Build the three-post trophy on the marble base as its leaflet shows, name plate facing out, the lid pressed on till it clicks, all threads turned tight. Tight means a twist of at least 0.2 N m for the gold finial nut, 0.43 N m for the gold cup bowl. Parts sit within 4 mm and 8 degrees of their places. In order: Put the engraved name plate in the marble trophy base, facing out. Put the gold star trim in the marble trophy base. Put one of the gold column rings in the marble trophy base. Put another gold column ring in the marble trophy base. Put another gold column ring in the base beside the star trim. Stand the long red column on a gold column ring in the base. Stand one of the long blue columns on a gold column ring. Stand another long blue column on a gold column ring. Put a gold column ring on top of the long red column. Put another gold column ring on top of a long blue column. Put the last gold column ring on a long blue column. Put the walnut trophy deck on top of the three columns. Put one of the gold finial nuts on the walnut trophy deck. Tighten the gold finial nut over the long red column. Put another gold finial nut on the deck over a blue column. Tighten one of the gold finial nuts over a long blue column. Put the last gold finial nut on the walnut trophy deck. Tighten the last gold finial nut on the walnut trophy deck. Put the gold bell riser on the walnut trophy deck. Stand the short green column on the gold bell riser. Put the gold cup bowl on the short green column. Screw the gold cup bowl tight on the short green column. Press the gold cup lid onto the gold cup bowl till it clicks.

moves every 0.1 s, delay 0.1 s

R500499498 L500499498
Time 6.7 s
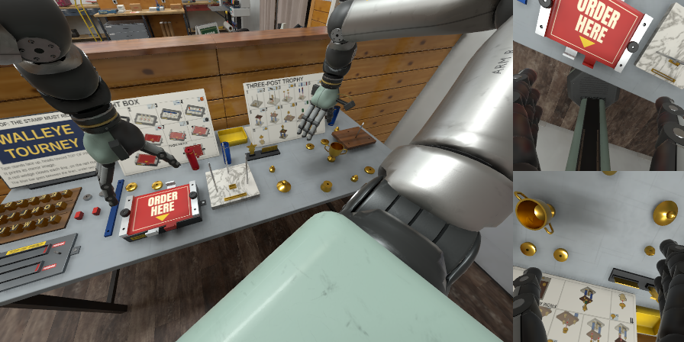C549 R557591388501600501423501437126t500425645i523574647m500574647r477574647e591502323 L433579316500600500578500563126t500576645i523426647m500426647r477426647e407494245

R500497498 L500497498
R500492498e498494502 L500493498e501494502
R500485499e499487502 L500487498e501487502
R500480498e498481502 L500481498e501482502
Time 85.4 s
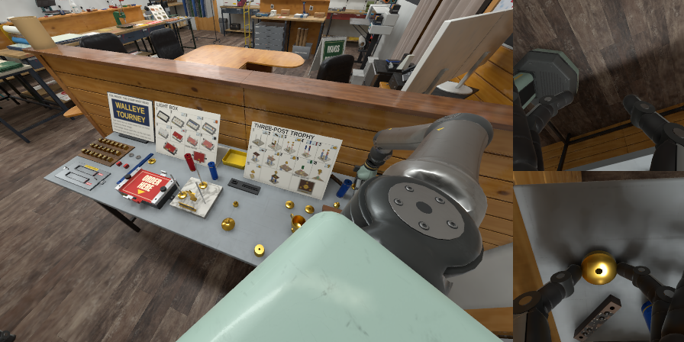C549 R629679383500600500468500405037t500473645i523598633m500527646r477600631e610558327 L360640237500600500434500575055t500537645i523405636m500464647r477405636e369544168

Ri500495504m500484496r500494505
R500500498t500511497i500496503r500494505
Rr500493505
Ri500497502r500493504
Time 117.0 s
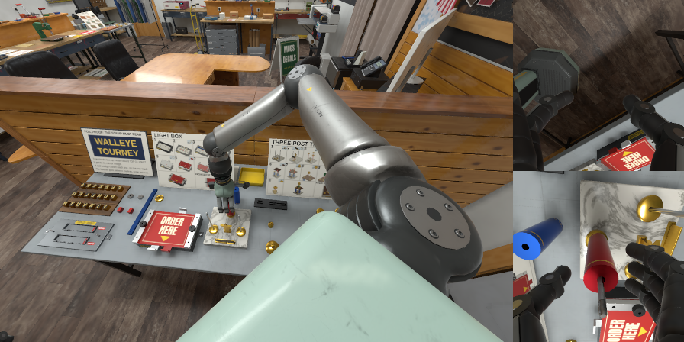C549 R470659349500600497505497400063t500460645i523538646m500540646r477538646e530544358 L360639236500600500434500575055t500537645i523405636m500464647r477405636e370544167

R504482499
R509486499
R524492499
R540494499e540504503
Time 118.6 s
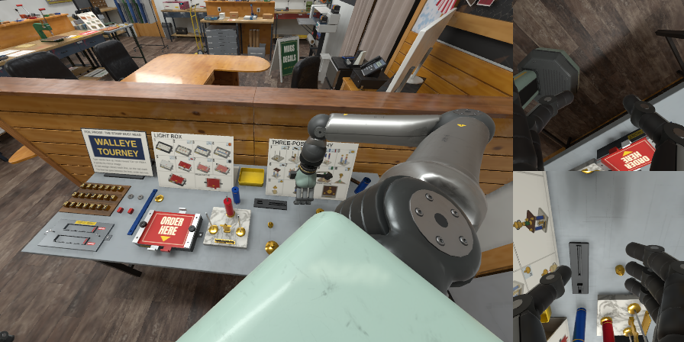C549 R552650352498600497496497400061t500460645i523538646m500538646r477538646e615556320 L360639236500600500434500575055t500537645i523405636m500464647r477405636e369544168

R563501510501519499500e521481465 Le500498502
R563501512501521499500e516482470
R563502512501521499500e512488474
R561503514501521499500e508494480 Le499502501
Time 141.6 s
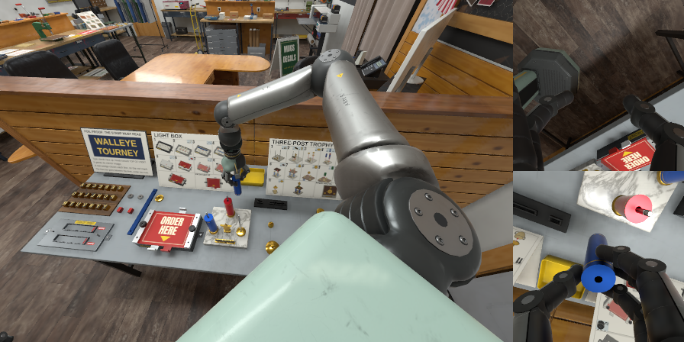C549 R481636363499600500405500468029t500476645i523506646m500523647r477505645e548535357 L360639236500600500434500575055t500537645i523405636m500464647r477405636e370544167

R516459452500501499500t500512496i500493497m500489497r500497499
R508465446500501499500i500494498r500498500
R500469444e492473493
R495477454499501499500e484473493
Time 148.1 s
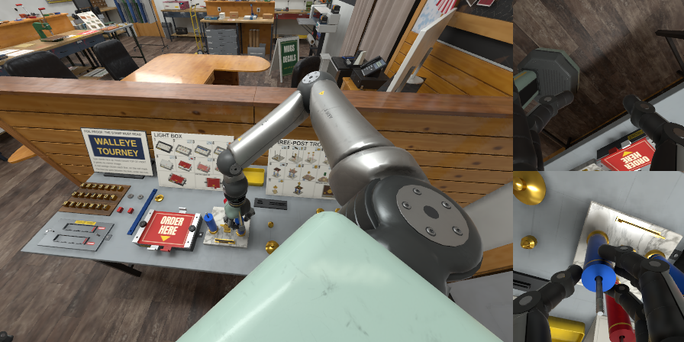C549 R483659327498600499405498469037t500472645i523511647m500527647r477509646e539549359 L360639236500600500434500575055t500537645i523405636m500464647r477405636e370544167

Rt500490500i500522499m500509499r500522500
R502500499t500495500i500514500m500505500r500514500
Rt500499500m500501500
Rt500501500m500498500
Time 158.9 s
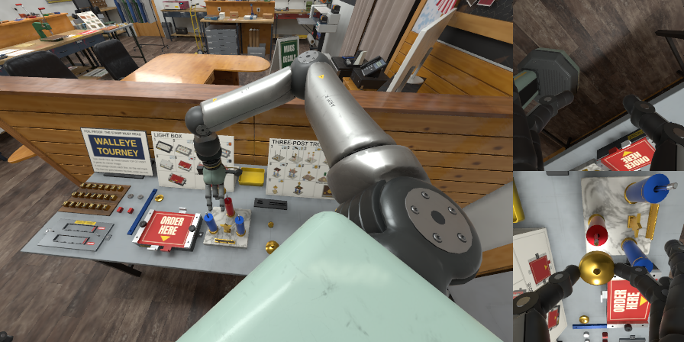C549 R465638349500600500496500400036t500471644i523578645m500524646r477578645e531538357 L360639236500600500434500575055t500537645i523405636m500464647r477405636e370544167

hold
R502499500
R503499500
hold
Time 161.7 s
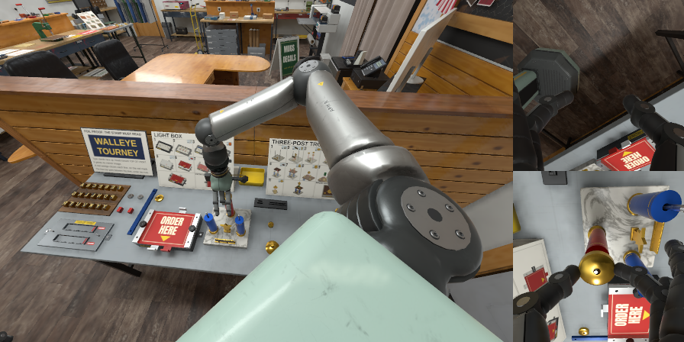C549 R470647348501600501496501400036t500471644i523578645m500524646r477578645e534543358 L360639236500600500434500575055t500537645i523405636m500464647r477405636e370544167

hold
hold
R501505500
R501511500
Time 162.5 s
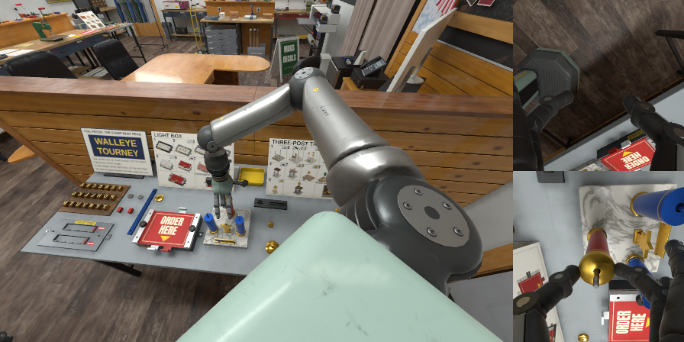C549 R470653348501600501496501400036t500471644i523578645m500524646r477578645e532547358 L360639236500600500434500575055t500537645i523405636m500464647r477405636e371544167

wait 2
Rt500505499m500492498
Rt500500499m500499500
Rt500499500m500501500
hold
Rt500499500m500501500
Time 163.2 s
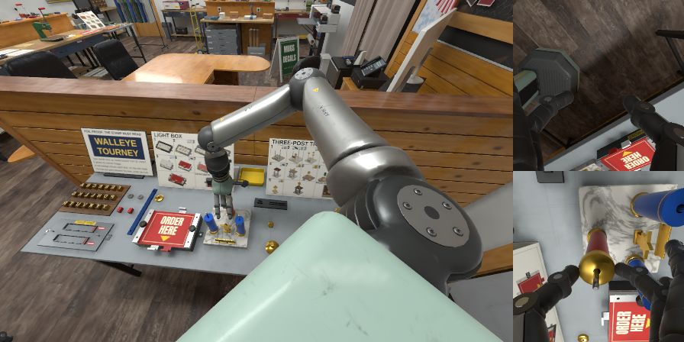C549 R470653348501600501496501400039t500469644i523578645m500525646r477578645e533547358 L360639236500600500434500575055t500537645i523405636m500464647r477405636e370544167

Rt500499500m500501500
Rt500495500i500502499m500505500r500502499
Rt500491500i500513493m500510500r500513493
Rt500489500i500518489m500513500r500517490
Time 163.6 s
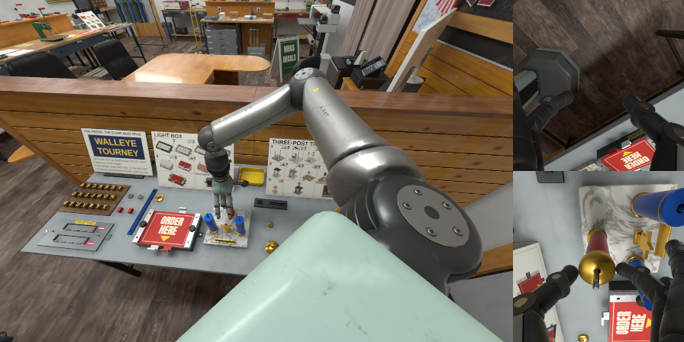C549 R470653348501600501496501400044t500467644i523579645m500529646r477579645e532547358 L360639236500600500434500575055t500537645i523405636m500464647r477405636e370544167

Rt500491500i500518488m500511500r500517489
Ri500512491r500513490
Ri500508493
Ri500505496r500505495
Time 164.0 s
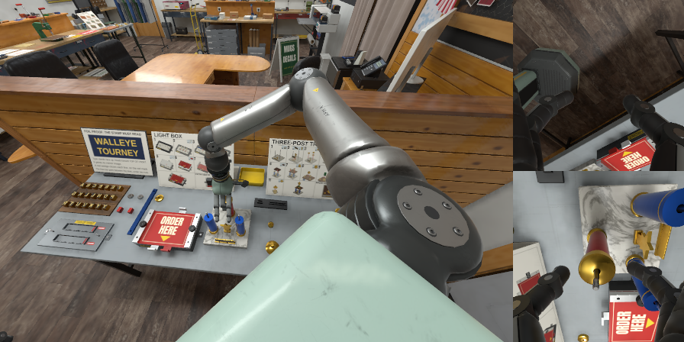C549 R470653348501600501496501400065t500458645i523598633m500540646r477598633e532547358 L360639236500600500434500575055t500537645i523405636m500464647r477405636e370544167

hold
Ri500502499r500502498
hold
R501495499
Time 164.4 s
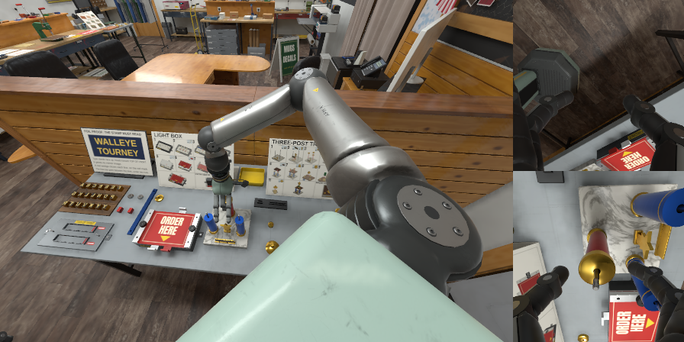C549 R470653348501600501496501400066t500457644i523603629m500541646r477602629e532547358 L360639236500600500434500575055t500537645i523405636m500464647r477405636e370544167

R501488499
R507484499500504500500e506489500
R518484497499509500500
R533484497500517501500
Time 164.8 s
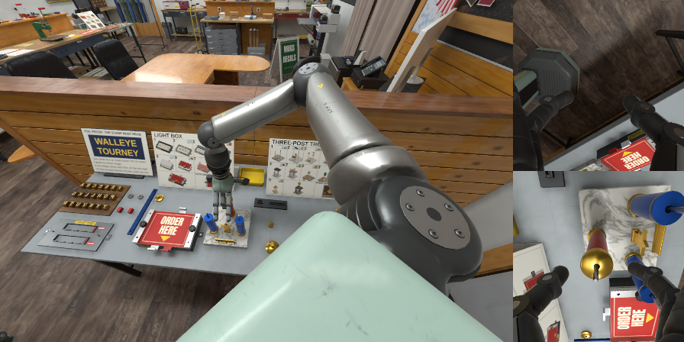C549 R472648348501600500491501400067t500457644i523602629m500541646r477603629e534544358 L360639236500600500434500575055t500537645i523405636m500464647r477405636e371544167

R550484499501528503500
R560486502501536503500
R562490505501539503500
R559496509502540503500e564505483
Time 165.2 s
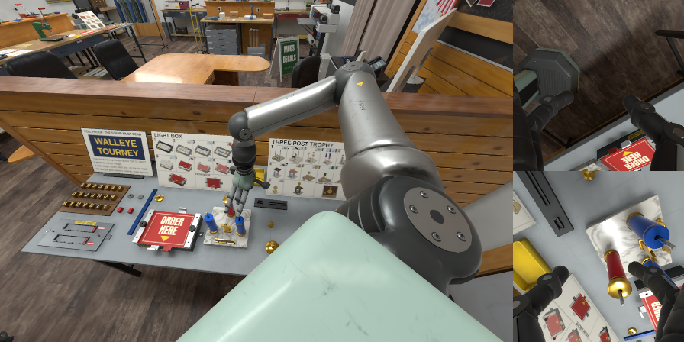C549 R493642348497600502449500414067t500457644i523602630m500541646r477603629e558543357 L360639236500600500434500575055t500537645i523405636m500464647r477405636e370544167

R555502512503541502500
R552508514503542501500
R550514516503541501500
R547520519504541501500
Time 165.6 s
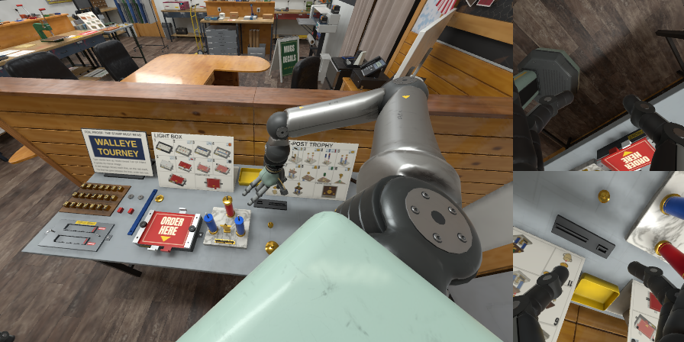C549 R519646355497600509405500469067t500457644i523602630m500541646r477603629e589550345 L360640236500600500434500575055t500537645i523405636m500464647r477405636e370544168

R546528521504541500500
R542536522504540499500
R533543520504536499500
R523543515504530499500
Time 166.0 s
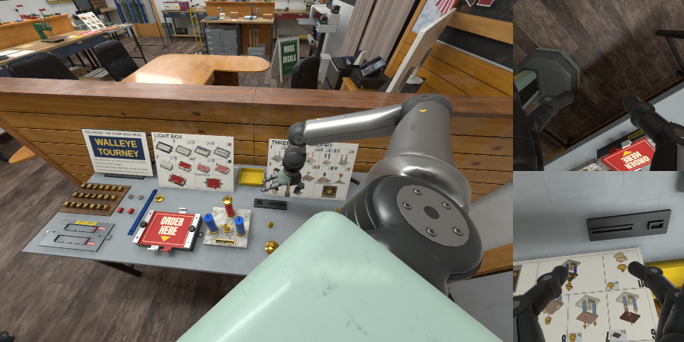C549 R537661364504599514404500528067t500457644i523602630m500541646r477603629e596555341 L360639236500600500434500575055t500537645i523405636m500464647r477405636e369544168

R513536508503521499500
R505523503502511500500
R502509500501504500500
hold
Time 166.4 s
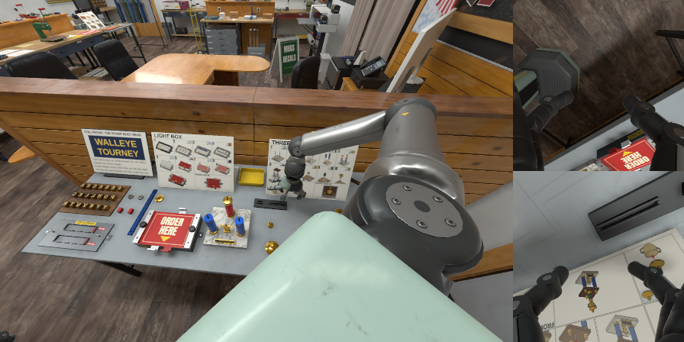C549 R541672366509599515412500548067t500457644i523602630m500541646r477603629e593557343 L360640236500600500434500575055t500537645i523405636m500464647r477405636e370544167

hold
R500499499
hold
hold
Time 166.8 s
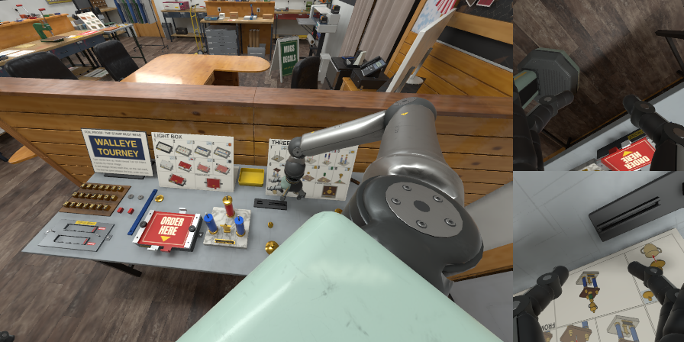C549 R540672367508598515412500548067t500457644i523602630m500541646r477603629e592557343 L360639236500600500434500575055t500537645i523405636m500464647r477405636e370544168

R499500499
hold
hold
hold
B500502495
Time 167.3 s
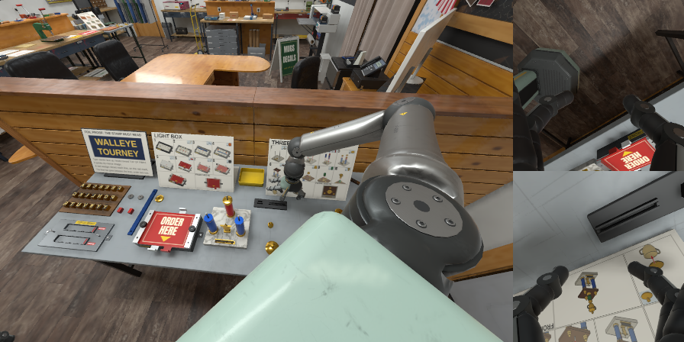C549 R540672367508598515412500548067t500457644i523602630m500541646r477603629e592557343 L360640236500600500434500575055t500537645i523405636m500464647r477405636e370544167

B500508482
B501515464
B501521450
B501525442
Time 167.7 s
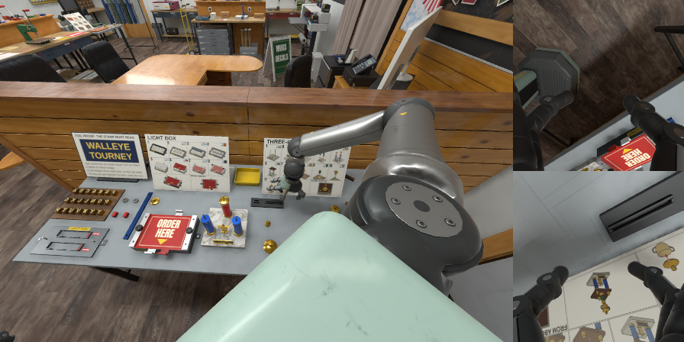C549 R540673366508599515412500548067t500457644i523602630m500541646r477603629e591557343 L360639236500600500434500575055t500537645i523405636m500464647r477405636e369544167

B501526441
B501523448
B501517460
B501508479
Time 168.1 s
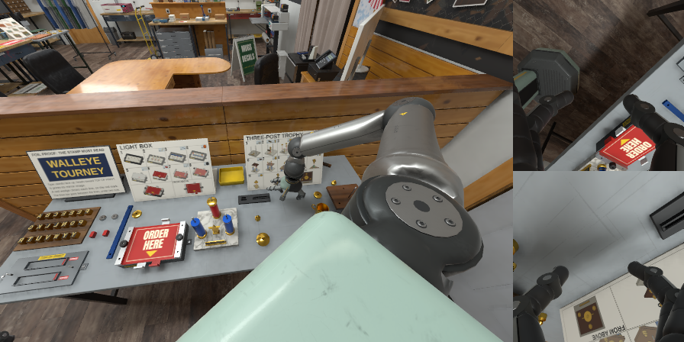C549 R540672367508598515412500548067t500457644i523602630m500541646r477603629e592557344 L360640237500600500434500575055t500537645i523405636m500464647r477405636e370544168

hold
hold
hold
hold
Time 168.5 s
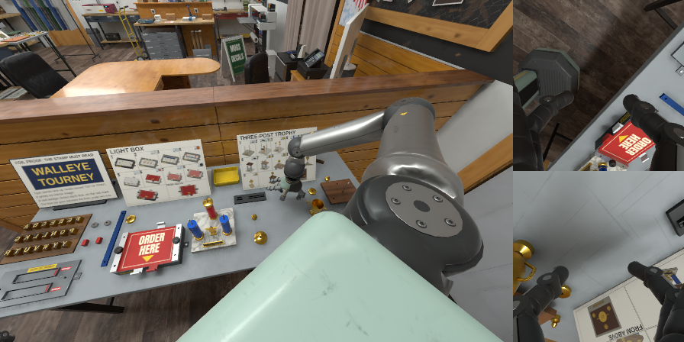C549 R540672366508599515412500548067t500457644i523602630m500541646r477603629e592557343 L360639236500600500434500575055t500537645i523405636m500464647r477405636e370544167

hold
hold
hold
hold
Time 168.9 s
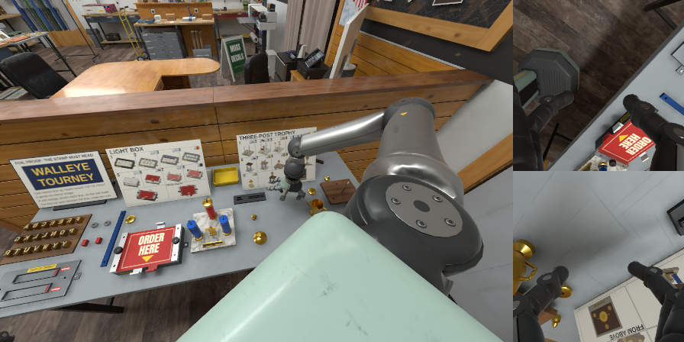C549 R540672367508598515412500548067t500457644i523602630m500541646r477603629e592557344 L360640236500600500434500575055t500537645i523405636m500464647r477405636e370544168

hold
R503500501
R511503507
R522507515
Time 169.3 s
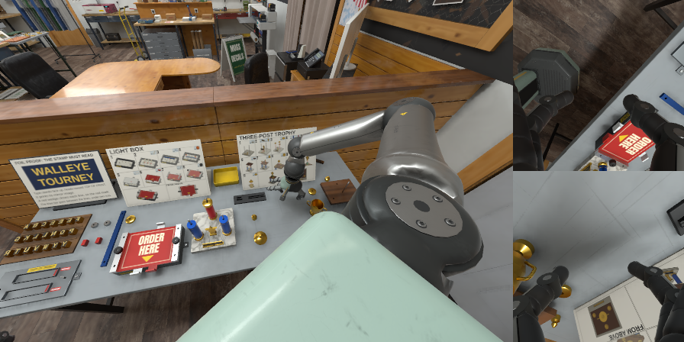C549 R541673367508599515412500548067t500457644i523602630m500541646r477603629e593557343 L360640236500600500434500575055t500537645i523405636m500464647r477405636e370544167

R537511522
R549512525
R556510523
R557508519
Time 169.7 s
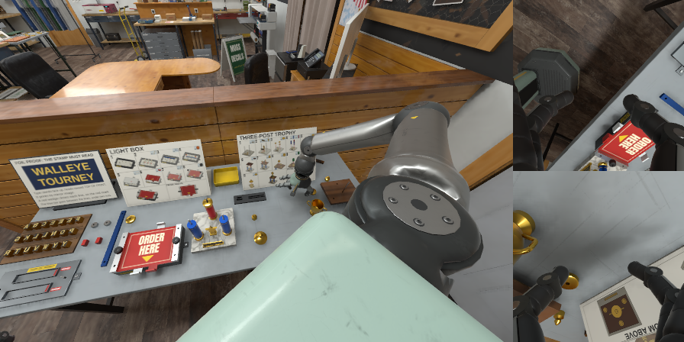C549 R555677376508599515412500548067t500457644i523602630m500541646r477603629e599558338 L360640236500600500434500575055t500537645i523405636m500464647r477405636e370544167

R546504512
R534501506
R516499502
hold
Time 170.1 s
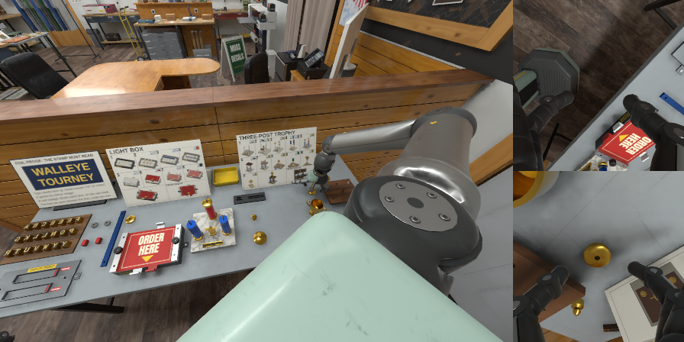C549 R575680382508599515412500548067t500457644i523602630m500541646r477603629e605557331 L360639236500600500434500575055t500537645i523405636m500464647r477405636e369544168

hold
hold
hold
hold
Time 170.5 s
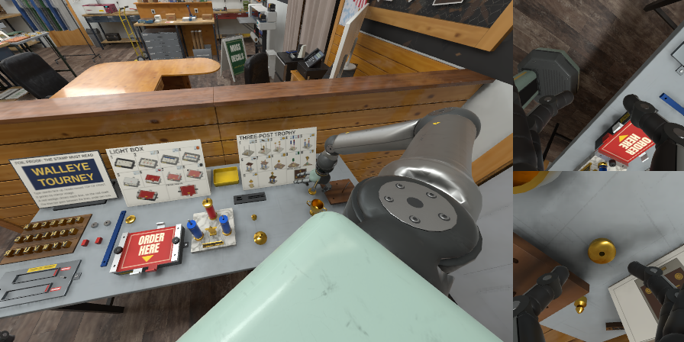C549 R576680382508599515412500548067t500457644i523602630m500541646r477603629e606557331 L360640236500600500434500575055t500537645i523405636m500464647r477405636e370544168

R501499499
R501499498
hold
hold
hold
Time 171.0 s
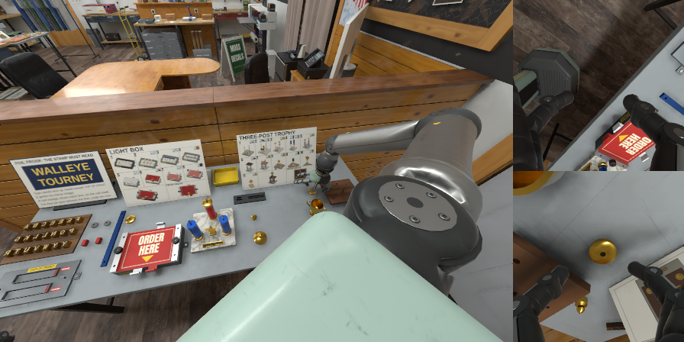C549 R577680382508599515412500548067t500457644i523602630m500541646r477603629e606557331 L360639236500600500434500575055t500537645i523405636m500464647r477405636e370544168

R501499500498492501500
R501499500495481502500
R502499501492471502500
R502499503490464502500
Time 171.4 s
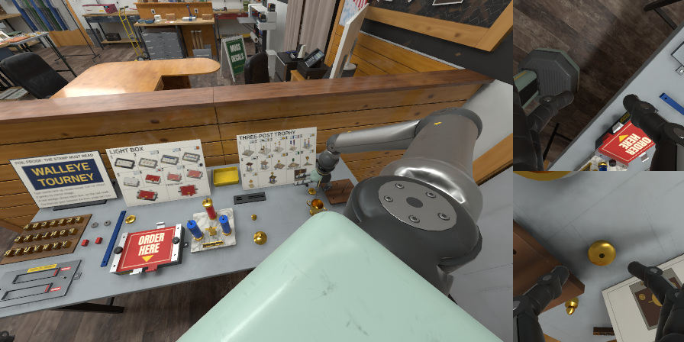C549 R577680382504599511405501530067t500457644i523602630m500541646r477603629e607557331 L360639236500600500434500575055t500537645i523405636m500464647r477405636e370544168

R500499504489460501500
R498498504488460499500
R498498504489460497500
R498499503490462496500
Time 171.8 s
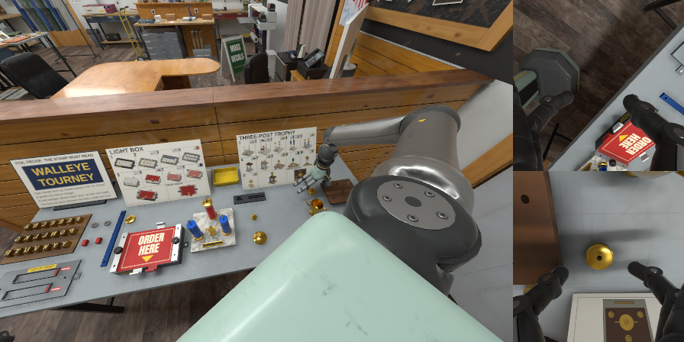C549 R576679384502600495405500470067t500457644i523602630m500541646r477603629e601558336 L360639236500600500434500575055t500537645i523405636m500464647r477405636e369544168

R498499501492470496500
R499499501495480496500
R500499500498489497500e488498508
hold
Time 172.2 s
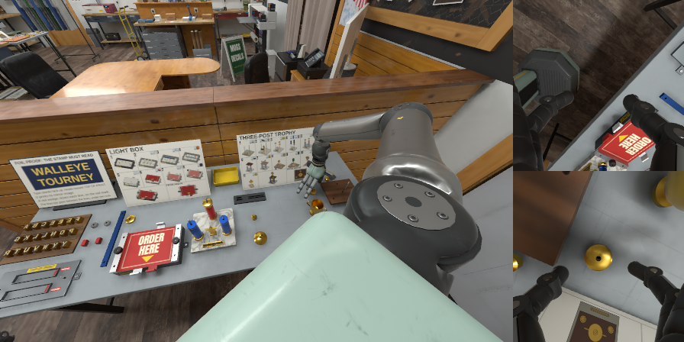C549 R576679385511599487424500435067t500457644i523602630m500541646r477603629e593560343 L360640236500600500434500575055t500537645i523405636m500464647r477405636e370544167

R500498499500500500500
hold
R500501499t500502500m500498500
R500512499t500505500m500495500
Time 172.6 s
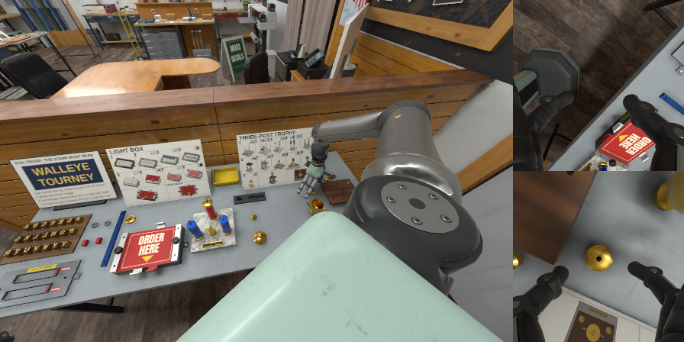C549 R576679385512598487425500434067t500457644i523602630m500541646r477603629e591559344 L360639236500600500434500575055t500537645i523405636m500464647r477405636e370544167

R499522499t500509500m500491500
R499526499t500511500m500489500
R500523499t500512500m500488500
R500513499t500511500m500488500
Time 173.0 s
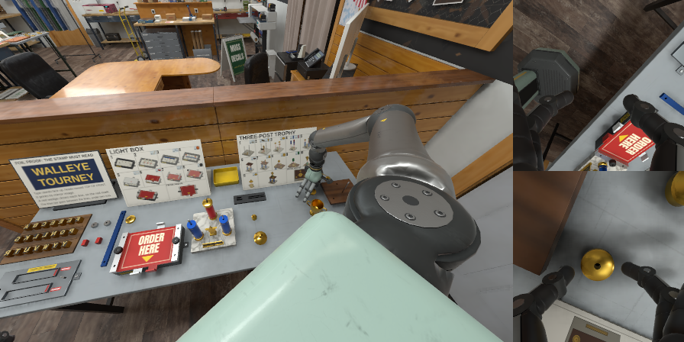C549 R576690385512598487425500434046t500467645i523602630m500530646r477603629e586564346 L360640236500600500434500575055t500537645i523405636m500464647r477405636e370544167

Rt500511500m500490500
Rt500503499m500496499r500499501
R501501499t500506498i500497502m500490497r500497503
R501501499t500509497i500493505m500484495r500494505
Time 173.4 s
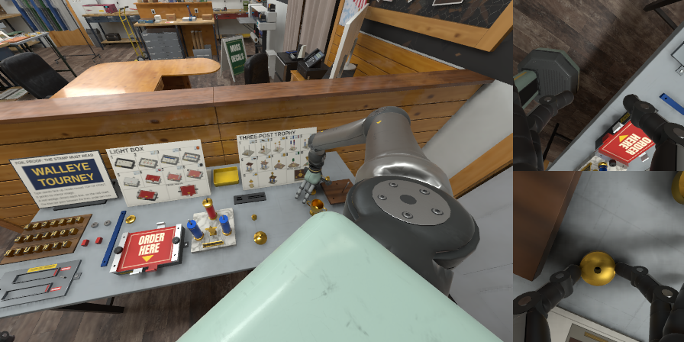C549 R576691385512598487425500434037t500471645i523602630m500526646r477602629e585565347 L360640236500600500434500575055t500537645i523405636m500464647r477405636e370544168

Ri500494505r500494505
Rt500510498i500494505m500484496r500494505
Ri500493505r500494505
Rt500511498r500493505
